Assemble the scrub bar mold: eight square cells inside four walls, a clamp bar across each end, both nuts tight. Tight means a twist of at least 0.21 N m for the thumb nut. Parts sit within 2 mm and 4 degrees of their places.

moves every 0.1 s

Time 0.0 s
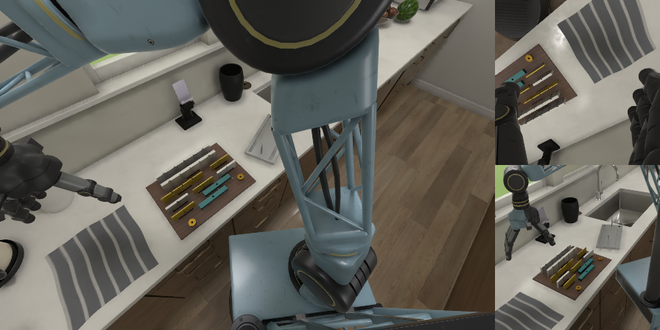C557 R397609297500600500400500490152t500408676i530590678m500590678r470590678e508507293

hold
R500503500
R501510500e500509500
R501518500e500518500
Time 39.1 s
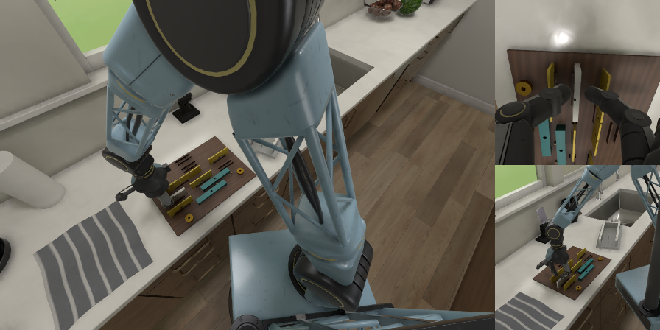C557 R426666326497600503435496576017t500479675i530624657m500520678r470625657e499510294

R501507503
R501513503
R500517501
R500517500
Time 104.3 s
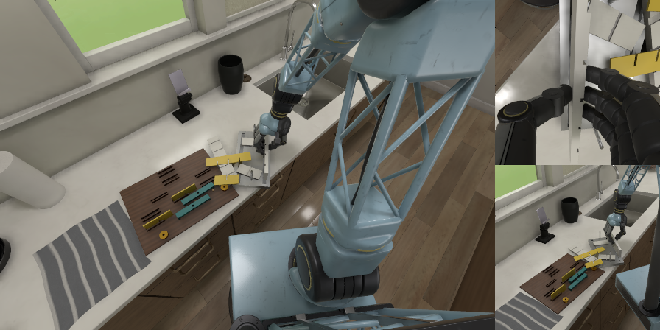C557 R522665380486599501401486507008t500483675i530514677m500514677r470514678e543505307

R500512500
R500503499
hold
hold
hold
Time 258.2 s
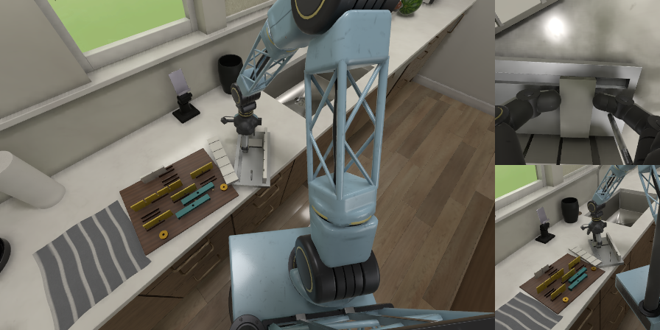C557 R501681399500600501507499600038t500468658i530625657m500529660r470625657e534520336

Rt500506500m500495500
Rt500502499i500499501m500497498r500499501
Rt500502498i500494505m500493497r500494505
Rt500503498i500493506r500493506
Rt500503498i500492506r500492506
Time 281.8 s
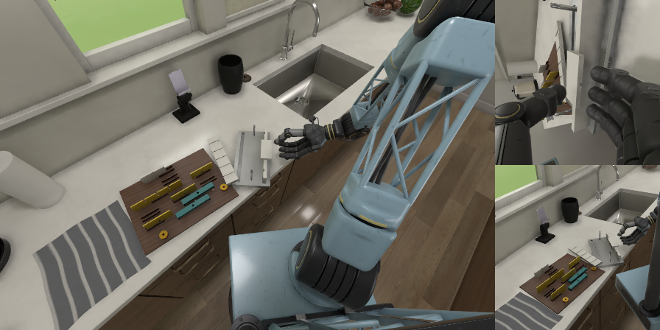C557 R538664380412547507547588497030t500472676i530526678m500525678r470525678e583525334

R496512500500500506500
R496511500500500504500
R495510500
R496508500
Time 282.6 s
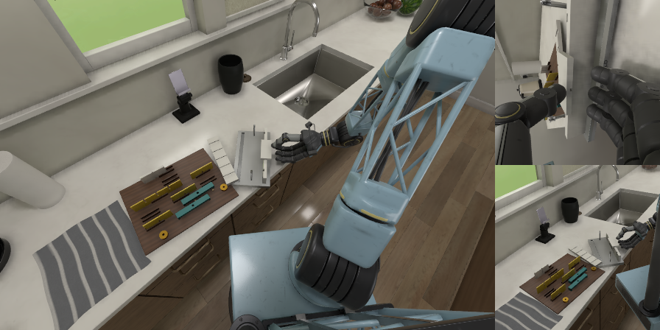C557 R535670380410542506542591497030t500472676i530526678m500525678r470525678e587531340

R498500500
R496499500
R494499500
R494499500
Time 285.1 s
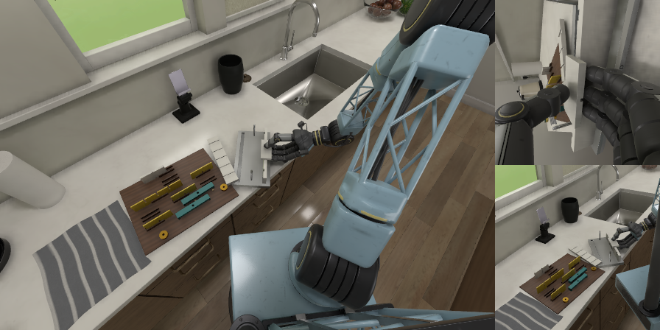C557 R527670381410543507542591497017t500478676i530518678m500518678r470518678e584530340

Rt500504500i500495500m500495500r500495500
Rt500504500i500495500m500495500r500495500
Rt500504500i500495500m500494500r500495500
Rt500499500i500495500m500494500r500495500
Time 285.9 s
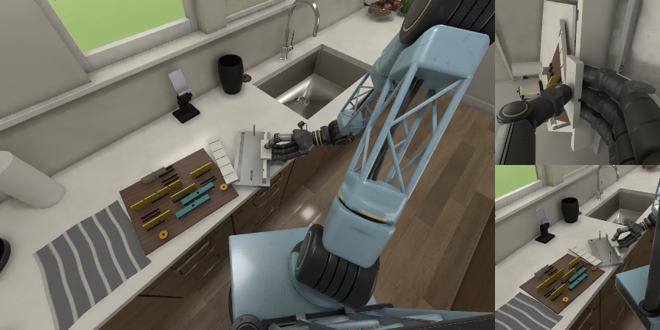C557 R527670381410542507542591497006t500482675i530511678m500511678r470511678e584530340

Ri500487494
hold
hold
R500498500
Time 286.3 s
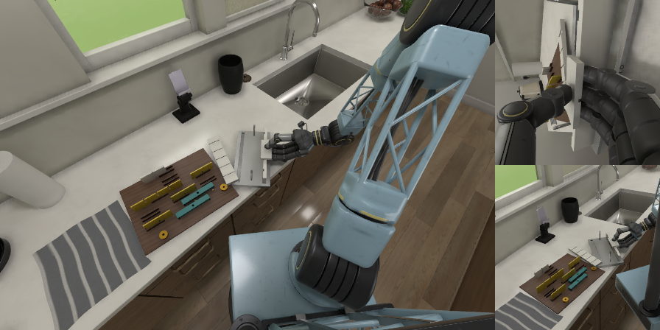C557 R527669381410542507542591497005t500483675i530510677m500510678r470510677e584530340

R501493500
R502483500
R503473500
R501468500501499496500
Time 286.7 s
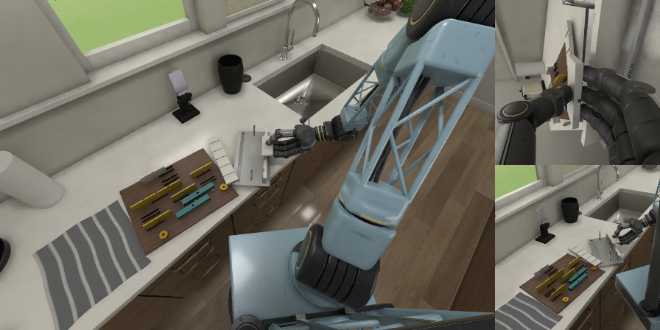C557 R528662381410543507543590497004t500483675i530510677m500510677r470510677e582526336

R498468500502497491500
R493471501502496488500
R490475502503496486500
R488480504504495484500
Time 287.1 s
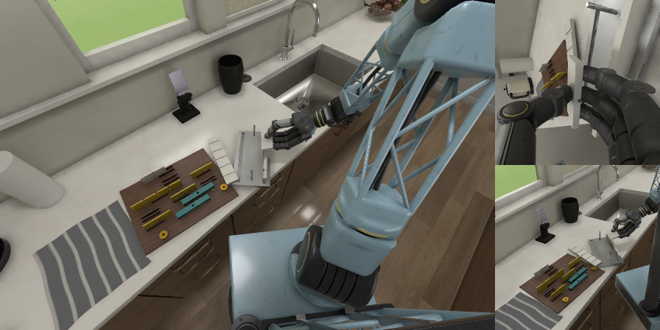C557 R526651381419558504558581502004t500483675i530510677m500510677r470510677e570513321

R485484503504495482500
R482489503504494479500
R481491503505494478500
R480492504505493477500
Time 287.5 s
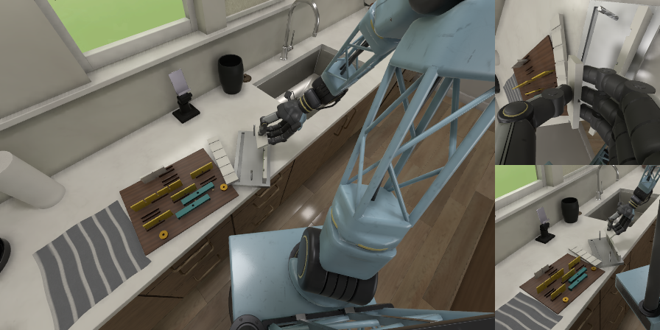C557 R520647383438579502578561513004t500483675i530510677m500510677r470510677e557505308

R480492503505493477500
R480493504505494477500
R480493503506494477500
R480494503506494478500
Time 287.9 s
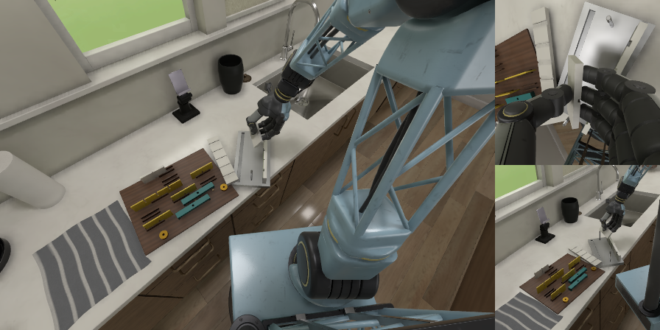C557 R512645384466594504592532524004t500483675i530510677m500510677r470510677e547501298

R480494503505494478500
R480495503505494478500
R481494503505494478500
R481495502505494478500
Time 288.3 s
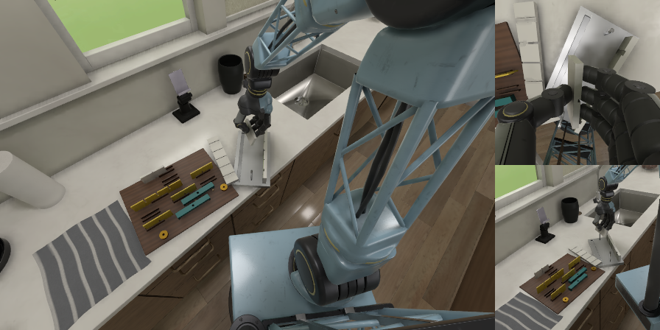C557 R505642386495600508594502533004t500483675i530510677m500510677r470510677e539501295

R480495502505493477500
R479496502505492478500
R478497501505491480500
R478499499504489483500
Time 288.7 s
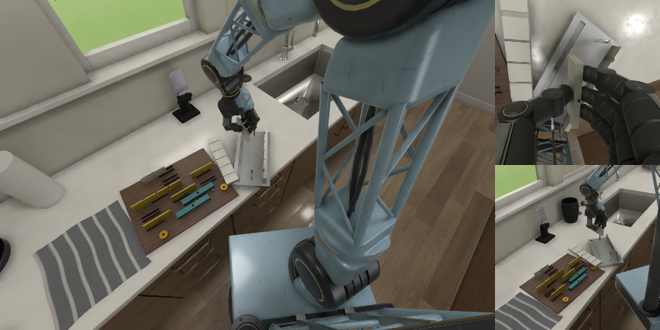C557 R497640387522596516586473543004t500483675i530510677m500510677r470510677e530502297

R476499498503487486500
R474500496501485489500
R472501495500483492500
R471502493499480496500
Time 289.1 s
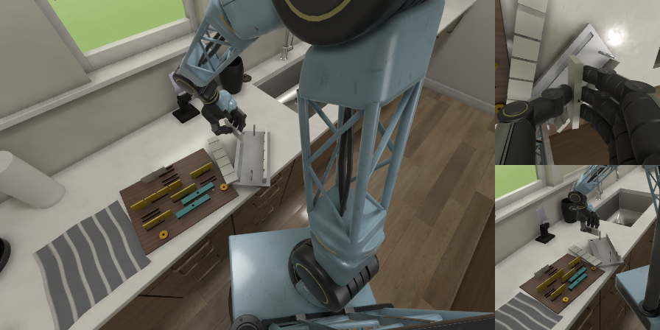C557 R486641386531592523570461560004t500483675i530510677m500510677r470510677e522504299

R470503492498478498500
R469503491498477500500
R468503492497477501500
R468503492497476501500
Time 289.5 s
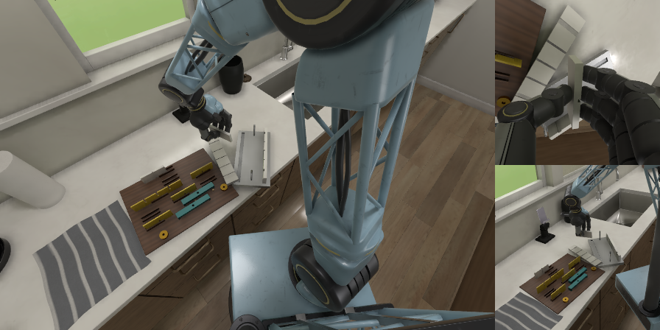C557 R473642383523593529546464581004t500482675i530510677m500510677r470510677e520505299

R468503492496476501500
R468503492496476501500
R468503492496476502500
R469503492497477502500
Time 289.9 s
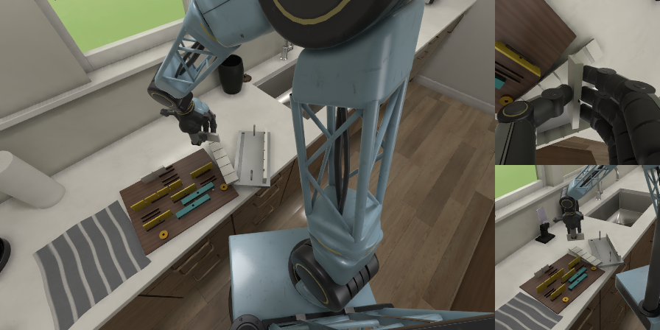C557 R460643380511595530517469594004t500482675i530510677m500510677r470510677e520505300

R468503492497477502500
R468504492496476501500
R468504492496476501500
R468503493496476501500e501505516
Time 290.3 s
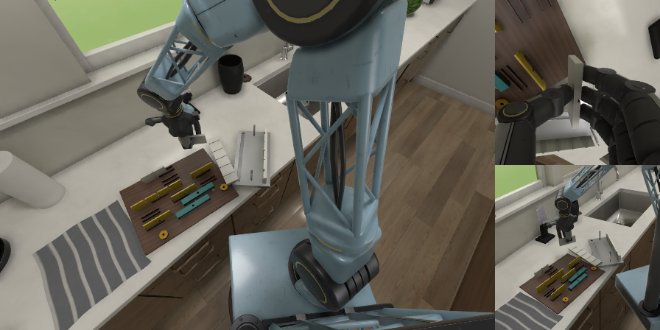C557 R446645377501596527485473595004t500483675i530510677m500510677r470510677e519507303

R468503492496477501500
R471507494497478501500
R473511494497480502500
R477517494497482502500
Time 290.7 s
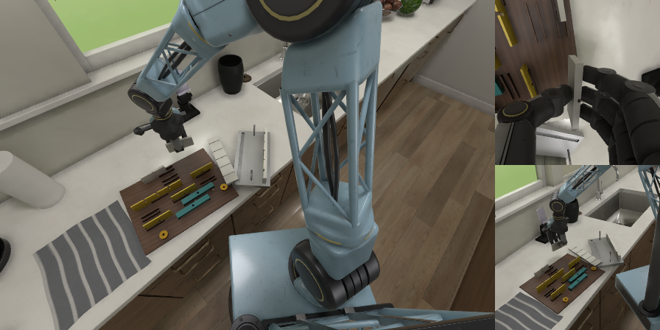C557 R434648374492597521457477588004t500483675i530510677m500510677r470510677e518510311

R480521496497485501500
R483527497498488501500
R486531497499491501500
R492533498499494501500
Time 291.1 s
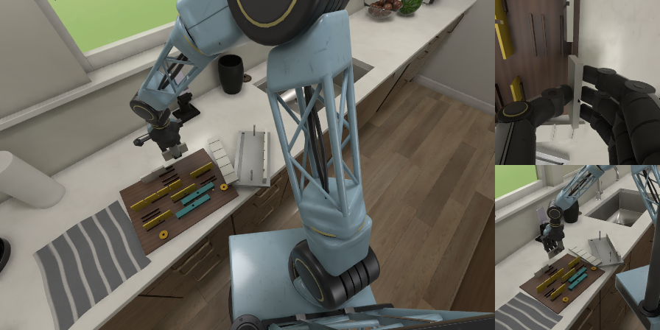C557 R427660373489598517444479580004t500483675i530510677m500510677r470510677e513515319

R497533499
R501525500
R501514500
R500504500
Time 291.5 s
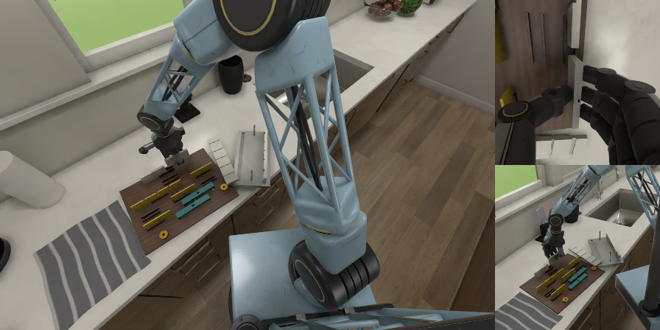C557 R427669373488598517443479580004t500483675i530510677m500510677r470510677e509519324

hold
Rt500528486m500488495
hold
hold
R501501500501500500500
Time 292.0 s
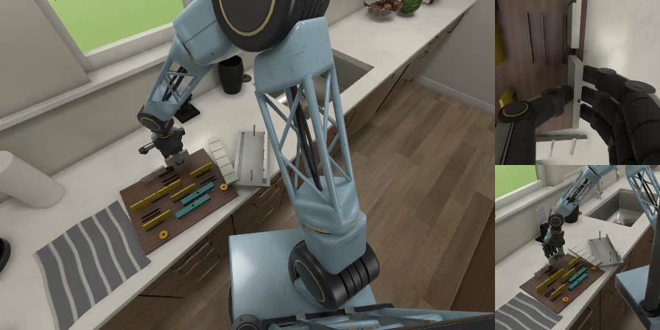C557 R427669373488598517443479580004t500483675i530510677m500510677r470510677e509519324

R501503499502500501500
R501505499
R501505499502501502500
R501506500
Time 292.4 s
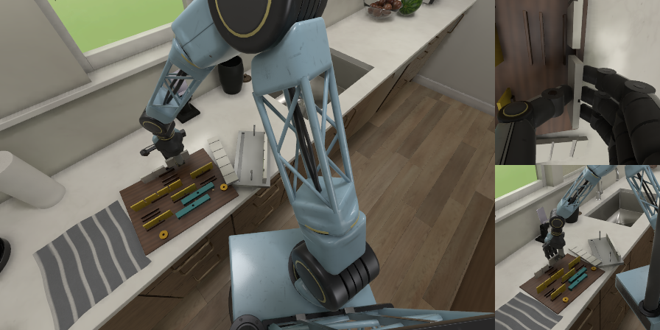C557 R427671373487597519444477579004t500483675i530510677m500510677r470510677e507519323

R500506499501500501500
R500506500
R501506500
R501505500
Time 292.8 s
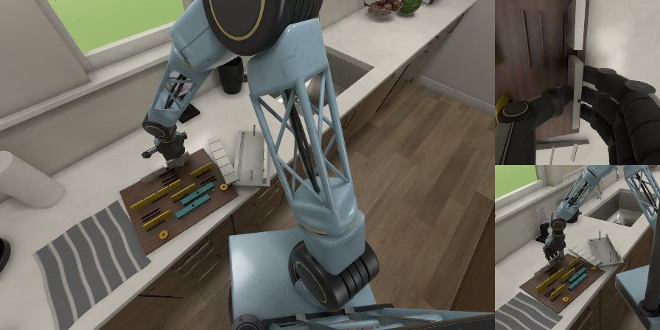C557 R427673373486597520444476579004t500483675i530510677m500510677r470510677e506520323

R500506500
R500506500
R500506500
R500505500
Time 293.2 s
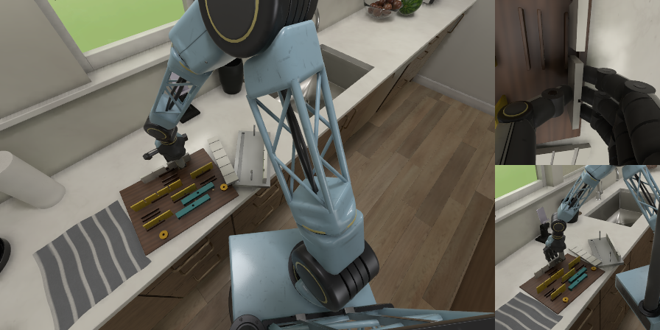C557 R427675373486597520444476579004t500483675i530510677m500510677r470510677e505521324

R500499500
R500499500
hold
hold
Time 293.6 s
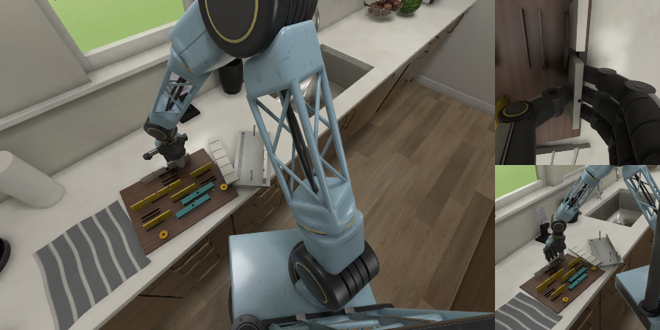C557 R427675373486597520444476579004t500483675i530510677m500510677r470510677e504521324

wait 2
Rt500521490i500490496m500490496r500490496
Rt500507497i500497499m500497499r500497499
Rt500499500i500501500m500501500r500501500
hold
Ri500501500m500501500r500501500
Rt500500499
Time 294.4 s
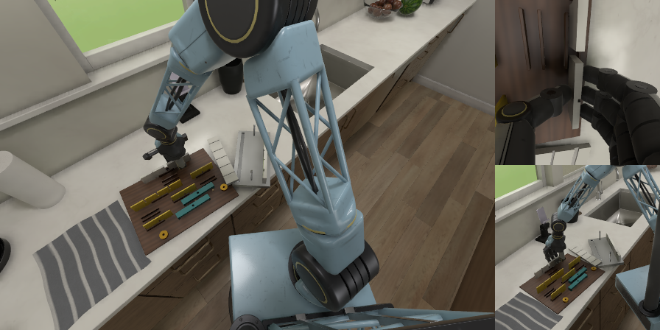C557 R427675373486597520444476579008t500481675i530512678m500512678r470512678e505521323

Rt500498500i500503500m500503500r500503500
Rt500493500i500509500m500509500r500510500
Rt500491500i500510500m500510500
Rt500494500i500507500
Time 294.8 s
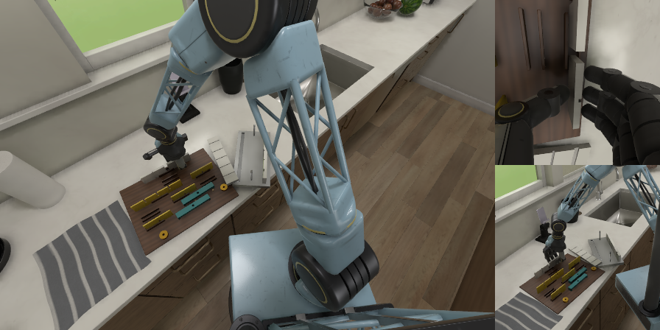C557 R427675373486597520444476579020t500476675i530519678m500519678r470519678e504521323

Rt500498500
Rt500502500m500501500
Ri500501500
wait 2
R500493500
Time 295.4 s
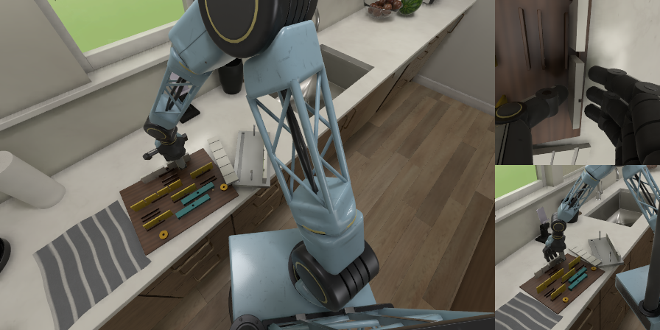C557 R427675373486597520444476579024t500475675i530523678m500522678r470522678e504521323

R501485500
R501473500
R501466500
R500468500
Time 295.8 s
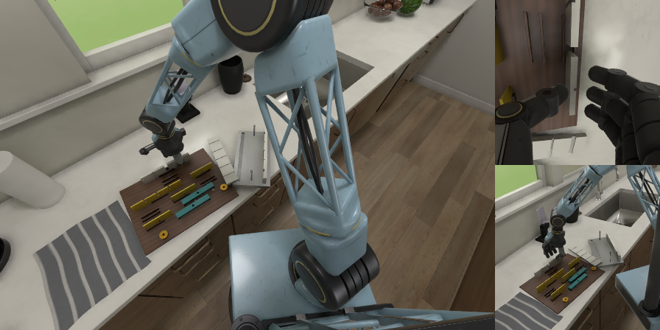C557 R427666373486597520444475579024t500475675i530523678m500522678r470522678e510517320

R500478500
R500490500
hold
hold
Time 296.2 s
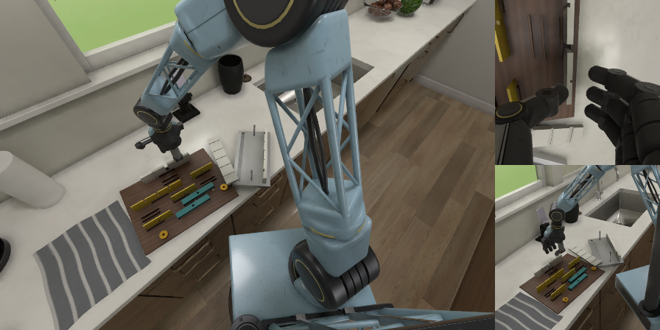C557 R427660373486597520444476579024t500475675i530523678m500522678r470522678e512515318

hold
R501499500499501499500t500495500i500505500m500505500r500505500
R502497501498502498500t500492500i500508500m500508500r500508500
R504492502494504496500t500489500i500511500m500511500r500511500
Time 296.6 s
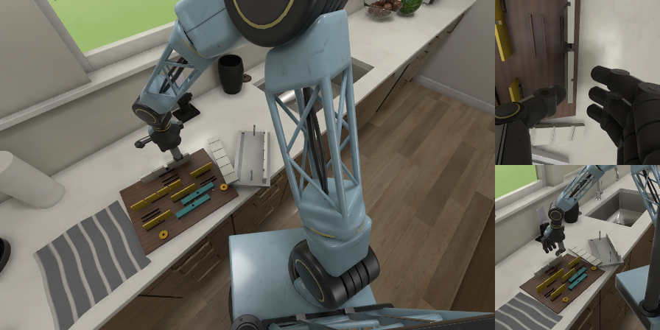C557 R428659373488598518445478581033t500471675i530528678m500528678r470527678e512515318

R507488503490507494500t500488500i500512500m500512500r500512500
R512488504489512494500t500487500i500512500m500512500r500512500
R516491504490518496500t500487500i500512500m500512500r500512500
R518492504492521497500t500490500i500509500m500509500r500509500
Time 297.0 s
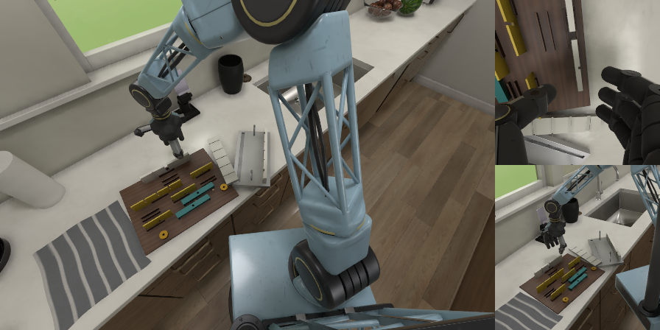C557 R433655374497600506461493592061t500457675i530541678m500541678r470541678e514516322

R519493505493522497500
R520495505495523498500
R521498505497525498500
R522499504499526499500
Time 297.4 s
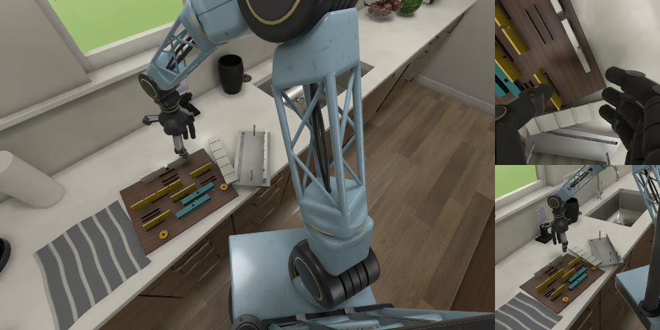C557 R441653376500600500494500600069t500453675i530545678m500545678r470545678e516515321

R522500504500527499500
R522501505501527499500
R522501504502526499500
R522501505503526498500e503495491
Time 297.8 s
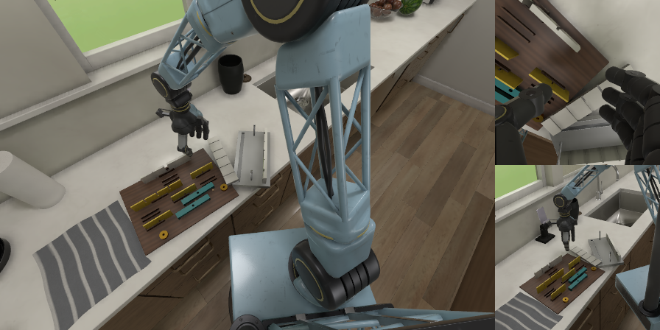C557 R450654377501600502532498595069t500453675i530545678m500545678r470545678e517513316

R522501504503526497500
R522502504503526497500
R521503504504526497500
R522503504504526497500
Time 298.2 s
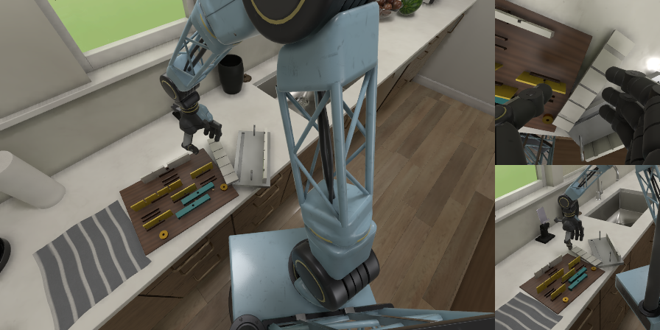C557 R459654379506600505564492576069t500453675i530545678m500545678r470545678e517511313

R521504504504525496500
R519508504503522496500
R517512503503520497500
R516514503503519497500
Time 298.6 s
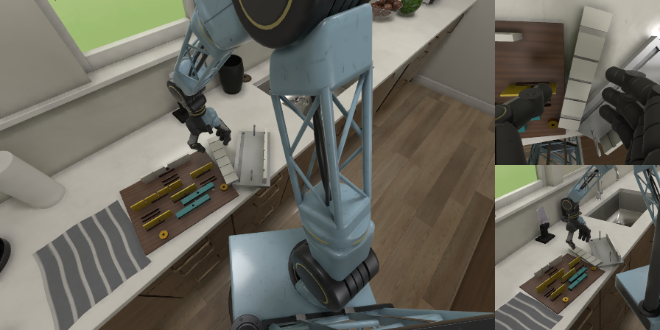C557 R467658380513599506584486552069t500453675i530545678m500545678r470545678e514511311

R515515503503517497500
R509519502502511498500
R504523501
R501519500
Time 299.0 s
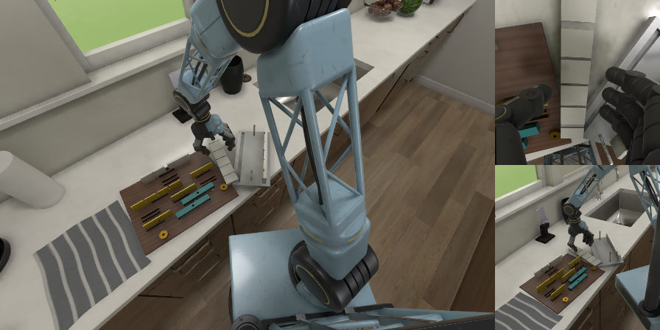C557 R471666381516599506590483540069t500453675i530545678m500545678r470545678e510513314

R500510500
hold
hold
R500500500
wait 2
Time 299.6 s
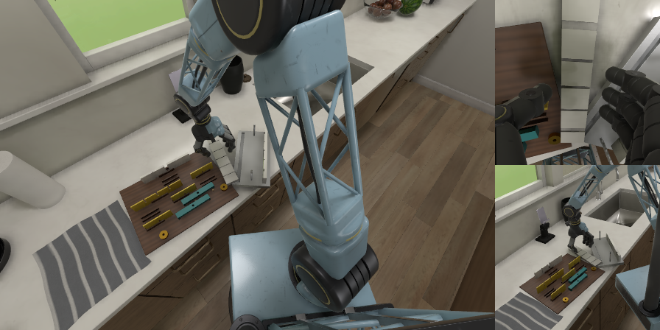C557 R471668381516599507590483541069t500453675i530545678m500545678r470545678e509514315

R501503500
R502507501
R503513502500501500500
R504517504
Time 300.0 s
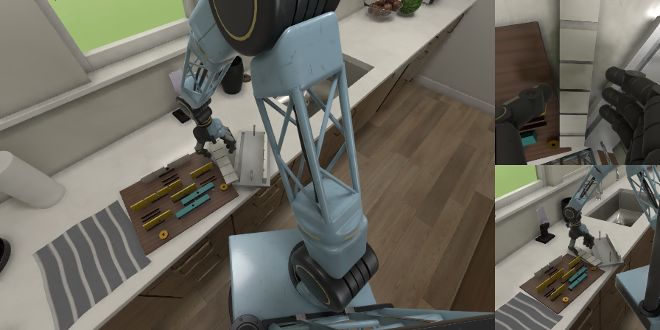C557 R471671382516599507590483540069t500453675i530545678m500545678r470545678e508516316

R503515503
R502510502
R501504501
hold
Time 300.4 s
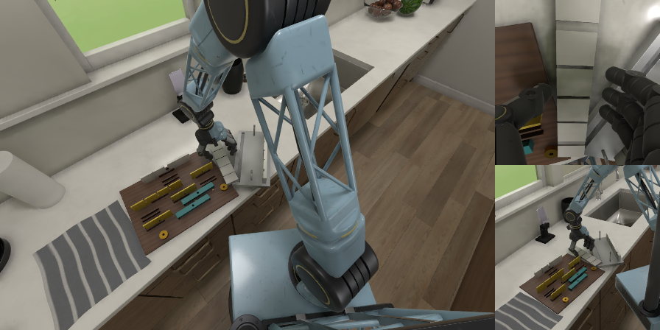C557 R472675382516599507590483540069t500453675i530545678m500545678r470545678e506518319

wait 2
R500501499
R501504500
R501506500
R501506500
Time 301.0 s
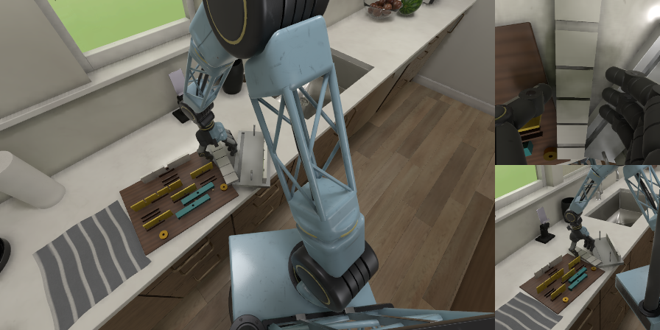C557 R472676382516599507590483540069t500453675i530545678m500545678r470545678e505518320

R501504500
hold
hold
R500500500
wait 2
R502500501
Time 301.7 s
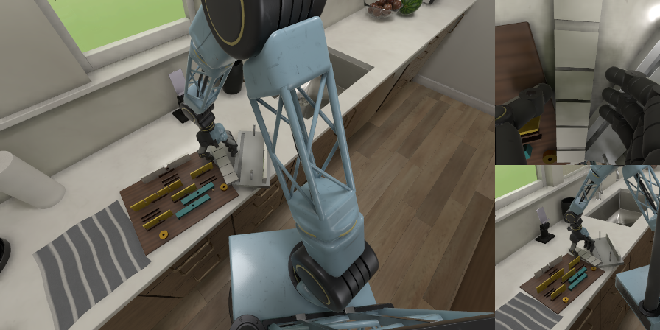C557 R473677382516599507590483540069t500453675i530545678m500545678r470545678e505519320

R505500502
R506500503
R506500503
R506500502
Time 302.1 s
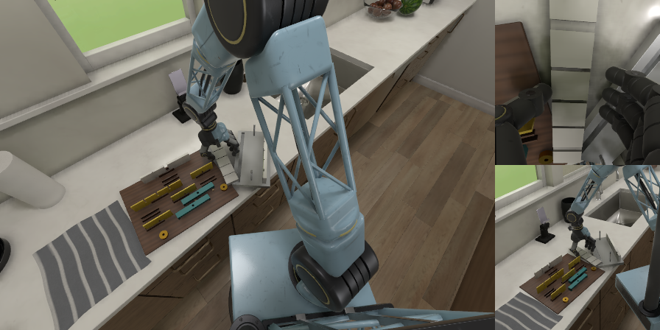C557 R474677383516599507590483540069t500452675i530545678m500545678r470545678e506519321

R506500502t500500501
R506500502
R506500502t500500501
R504500502
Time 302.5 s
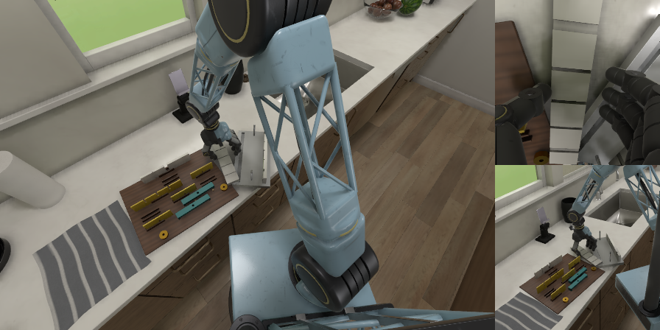C557 R477677384516599507590483540070t500452676i530545678m500545678r470545678e507518321

hold
hold
hold
R499500500499501500500t500501499i500499500m500499500r500499500
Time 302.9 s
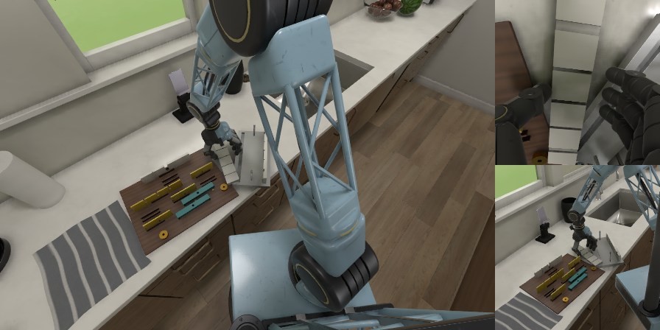C557 R477677385516599507590483540070t500452676i530545678m500545678r470545678e507518321

R497500501497503499500t500504499i500496500m500497500r500497500
R494500503494505499500t500506499i500497500
R492500504492506498500t500515498i500493499m500492499r500492499
R494500504493505499500t500502500i500499500m500498500r500499500
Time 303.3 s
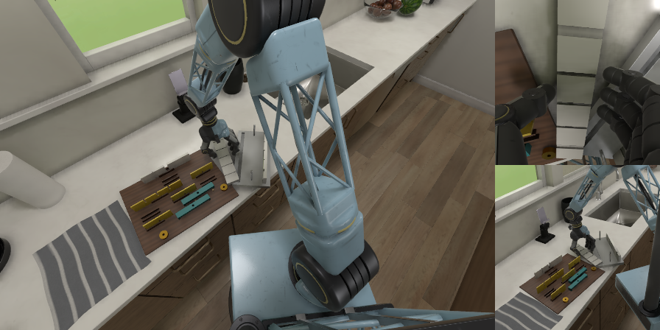C557 R475677385518598497592484535057t500460675i530540677m500540678r470540677e506521325

R496500502495503499500
R498500501497502500500r500502501
R499500500499501500500
Rm500501500
